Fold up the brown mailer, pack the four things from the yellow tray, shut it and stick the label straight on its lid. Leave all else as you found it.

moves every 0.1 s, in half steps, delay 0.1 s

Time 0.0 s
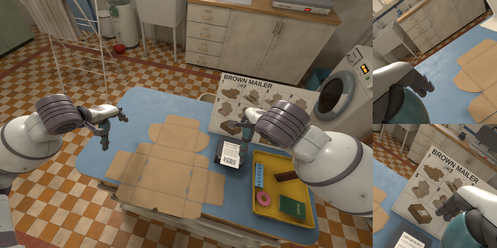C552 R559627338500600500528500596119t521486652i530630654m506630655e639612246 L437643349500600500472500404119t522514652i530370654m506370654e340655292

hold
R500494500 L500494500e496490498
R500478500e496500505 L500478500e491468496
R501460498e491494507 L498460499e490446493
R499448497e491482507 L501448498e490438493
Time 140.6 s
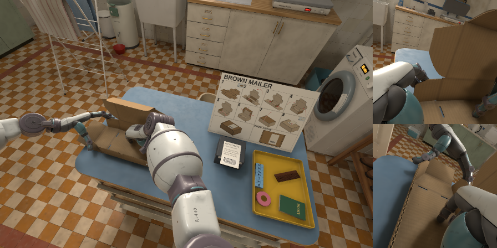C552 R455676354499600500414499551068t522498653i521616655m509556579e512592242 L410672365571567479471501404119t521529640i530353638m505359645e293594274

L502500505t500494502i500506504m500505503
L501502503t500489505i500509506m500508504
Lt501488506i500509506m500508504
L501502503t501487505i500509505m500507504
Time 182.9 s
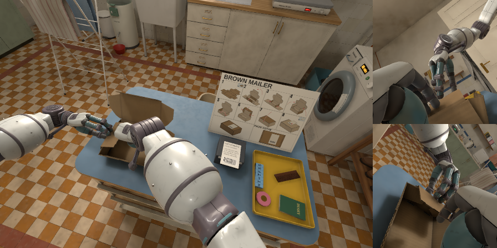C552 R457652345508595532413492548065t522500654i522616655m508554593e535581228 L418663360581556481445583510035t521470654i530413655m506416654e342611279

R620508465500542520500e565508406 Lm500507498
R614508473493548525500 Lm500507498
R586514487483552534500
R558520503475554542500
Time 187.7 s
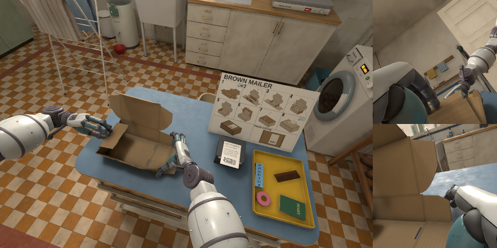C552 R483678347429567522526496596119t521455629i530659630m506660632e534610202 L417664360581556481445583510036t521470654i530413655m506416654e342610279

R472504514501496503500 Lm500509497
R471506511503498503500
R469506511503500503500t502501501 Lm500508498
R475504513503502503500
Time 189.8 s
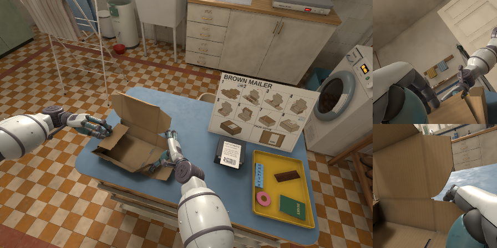C552 R474679351427564522524493597119t521456630i530660630m506660632e527615206 L416665360580557481444582510036t521470654i530413655m506414654e343610280

hold
hold
L500504500m500502500
L500500500500500500500
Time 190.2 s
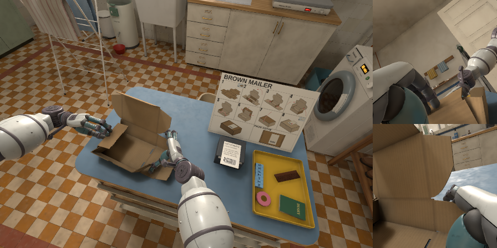C552 R474679351427564522524493597119t521456630i530660630m506660632e527615206 L416664360581556481445583510036t521470654i530413655m506415654e342611279

hold
Rt501499499
Lm500499500
hold
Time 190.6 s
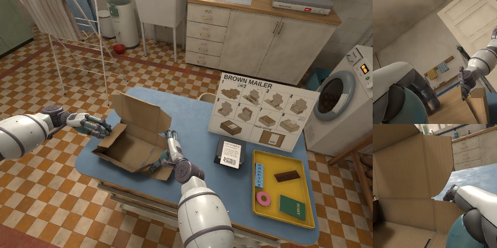C552 R474679351427564522524493597119t521456630i530660630m506660632e527615206 L416664360581556481445583510036t521470654i530413655m506416654e342611279

R505500498 Lt500502500i500498500m500497501
R513496495 Lm500497501
R522484490 Li500499500m500497501
R528474486 Lm500498500
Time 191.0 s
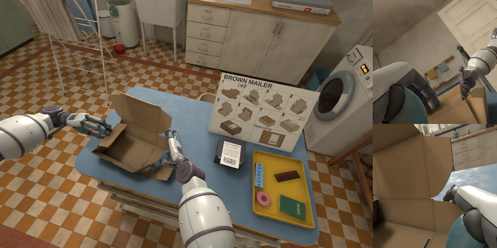C552 R476679350427564522524493597119t521455630i530660630m506660632e528615205 L416664360581556481445583510039t521472654i530412655m506413655e342611279

R535460485 L494500504499500506500
R541452481 L484498506500500511500
R553450473495502496500 L474494509501500513500
R569460462491504492500t499500500e566434470 L466492507503500514500m500501500
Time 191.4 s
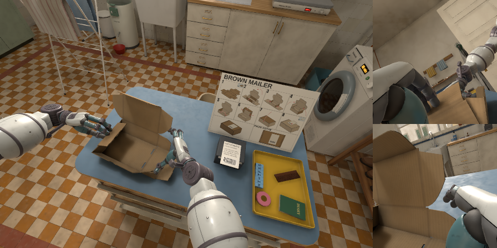C552 R482671347427564523524493597119t522455630i530660630m506660632e535611201 L415663361579559481442581510041t521472654i530411655m506411655e340611279

R578466455490504489500t499500500e567428466 L460490507504498517500
R578470455490504489500 L456488507503498519500i500502500
R567474461490504489500 L449490506501496522500
R555476469491504492500 L444488508500492526500
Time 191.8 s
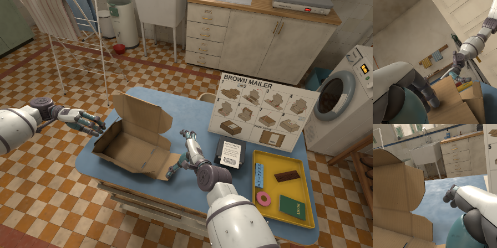C552 R498664339432571521527497596119t521455630i530660631m506660632e548597194 L407662362571568483433573511040t521472654i530412655m506412655e329611277

R534486482493502495500 L436486503496486533500
R513498490 L433480493493478541500i500499500e371482461
Rt501500500 L445474476494468539500e355478448
L465472459496462533500
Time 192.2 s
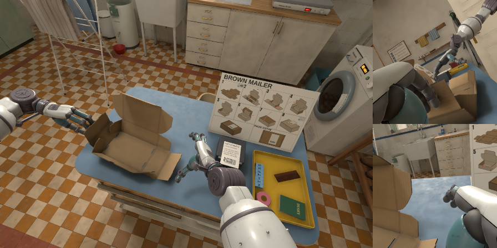C552 R505661334436574519529501596119t521455630i530660631m506660632e552592190 L394660363554583487417555502040t521472654i530412655m506412655e308609272

L481476448496460529500
L493476445498460525500
L502478444500460520500e402442460
L507480444499460517500e415430474
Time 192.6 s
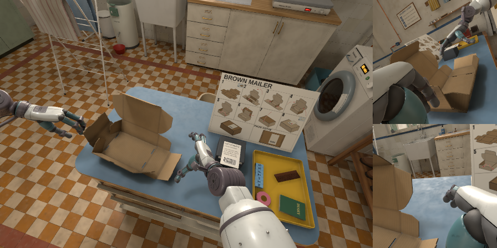C552 R505661334436574519529501596119t522455630i530660631m506660632e552592190 L388656355538593495409536480040t521472654i530412655m506412655e282602261

L513486449500462515500
L526490455500464511500
L538492458501466507500
L542492459501466507500
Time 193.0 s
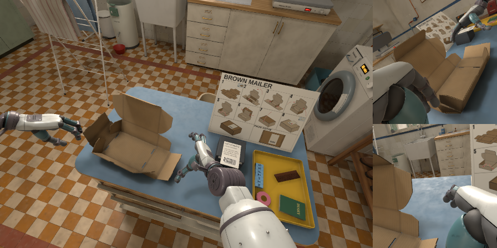C552 R505661334436574519529501596119t522455630i530660631m506660632e552592190 L390653344525597504414524455040t521472654i530412655m506412655e269590257

L552498461504466506500
L563502464505464504500
L572504464506462502500
L581504463506458502500
